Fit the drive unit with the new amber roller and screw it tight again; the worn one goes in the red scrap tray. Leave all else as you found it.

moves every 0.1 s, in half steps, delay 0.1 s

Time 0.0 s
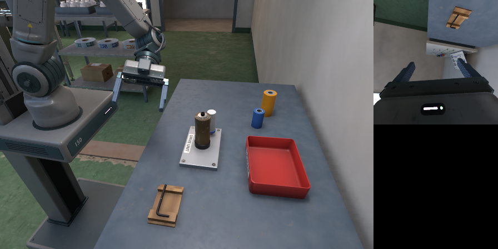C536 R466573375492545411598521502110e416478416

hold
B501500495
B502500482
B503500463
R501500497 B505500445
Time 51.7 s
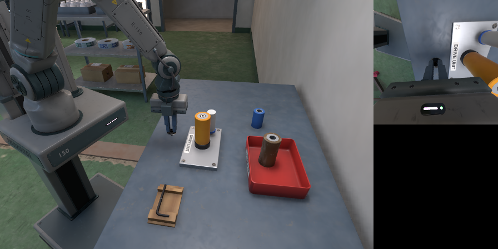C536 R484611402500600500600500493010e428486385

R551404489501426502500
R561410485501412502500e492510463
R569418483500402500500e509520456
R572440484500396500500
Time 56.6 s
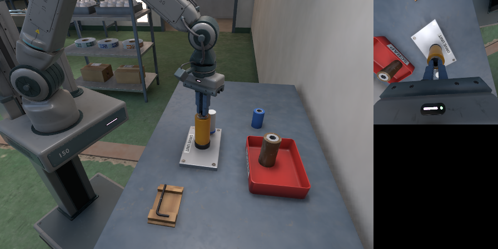C536 R509592396500600500420499560010e435486408

hold
R500492500502500499515
hold
hold
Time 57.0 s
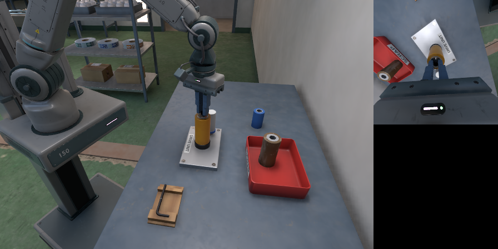C536 R509592396500600501420500560025e435486408

hold
R499500498
R497492499
R496484498500496500500
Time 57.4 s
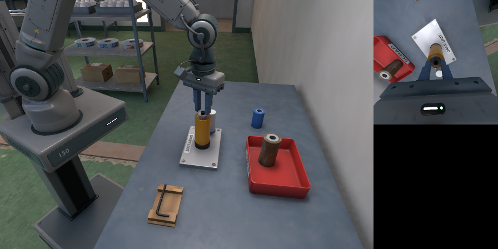C536 R509591396500600501420500560025e435486408

R488468484501468495500
R479460464503436489500
R468476449504410484500
R463504445503398482500
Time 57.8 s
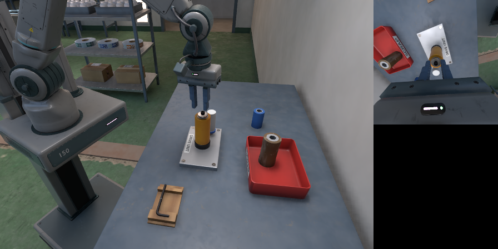C536 R506585391505600503406504534025e429483405

R464524442500394479500
R464528442496394477500
R464530442492396475500
R465532444489396474500
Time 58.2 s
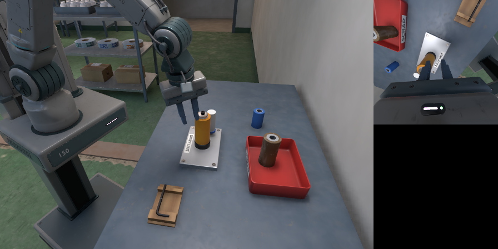C536 R499589380516598510409519463025e421480395

R464534442488396472500
R462534443486396471500
R462534443482398469500
R462536443477398465500
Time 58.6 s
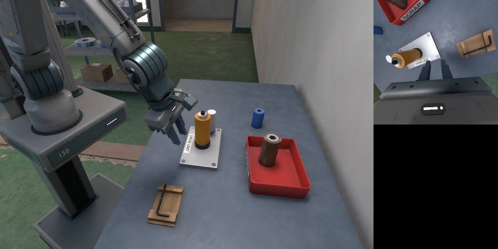C536 R491597367527595518470526408025e414481379

R463538441476396463500
R461538437472396461500
R460538435469396458500
R458536436464396454500
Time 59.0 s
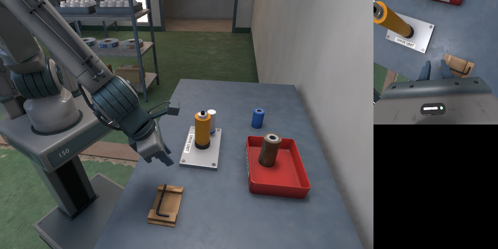C536 R484604356537590524536510407025e407485364

R459536438461398453500
R462534439460400452500
R467534443460410452500
R480538458465430460500
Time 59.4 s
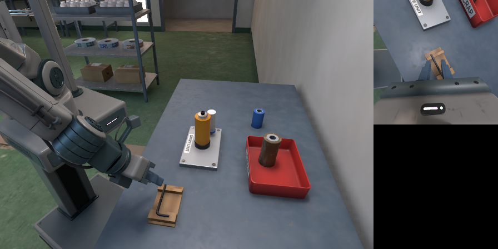C536 R476611343547583531584469455025e388499341

R494536478475452473500
R503524494487476486500
hold
hold
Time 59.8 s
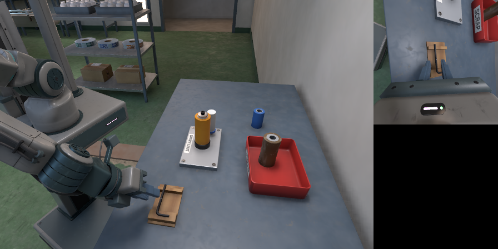C536 R475617339552579533585450486025e377513330

hold
R514518508501500502487
R525536515499500503500
R526540517
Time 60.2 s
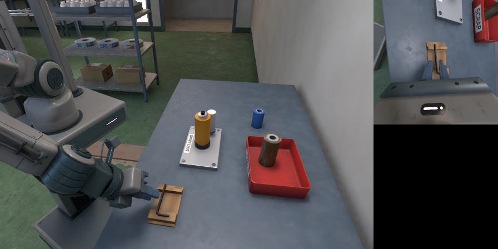C536 R476619340552579533585450486012e378514329

R519526512
R509512507
hold
R500502500
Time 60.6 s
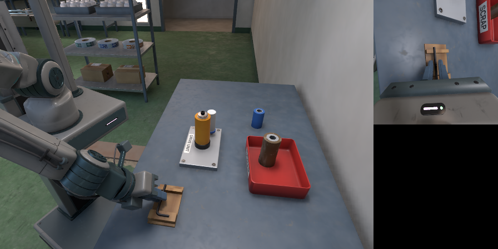C536 R480624342551579533586451486012e385517327

R498500501500500500487
hold
hold
hold
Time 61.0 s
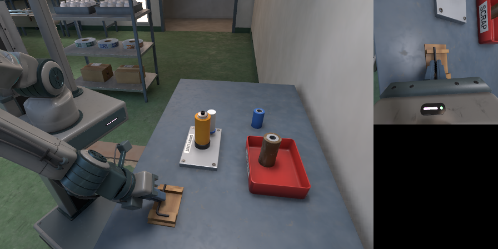C536 R480624342551579533586451486005e385517327

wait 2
R500494500
R501482502
R509450516509502507500
R520422535517502518500
R535412563531502533500
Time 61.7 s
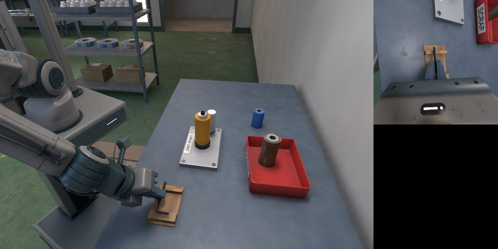C536 R481617344549580535587454483005e386511331

R548416586542502545500
R555424598550504554500
R558428603549502557500
R557432606549502560500
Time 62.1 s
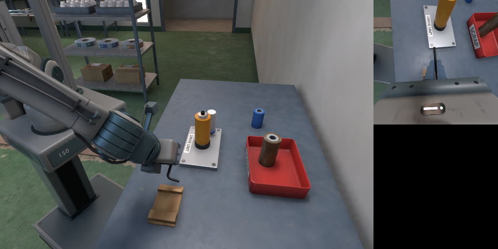C536 R489602359528579555595485474005e400506337

R557432606548502562500
R557432606546500563500
R559430605545498564500
R559428605544496563500
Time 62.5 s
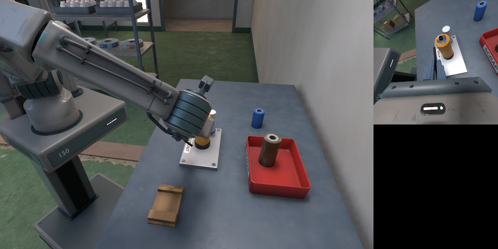C536 R502586383493559580589540478005e429515343

R558430598541496562500
R547452581533496552500
R534480559525496539500
R517498529515498521500
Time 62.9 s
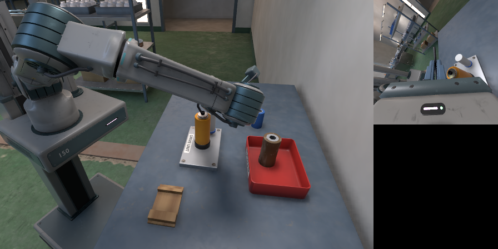C536 R511575400473533590568573493005e444525348

R506500510
hold
hold
R501512497
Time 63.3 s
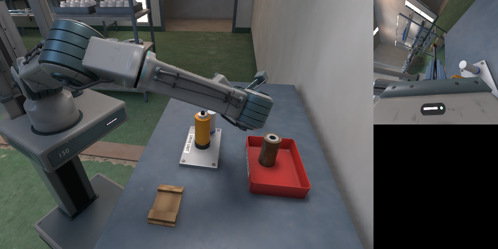C536 R514574404469524592561580499005e448530350

R500522496
R500522496
R501514497
R500508500
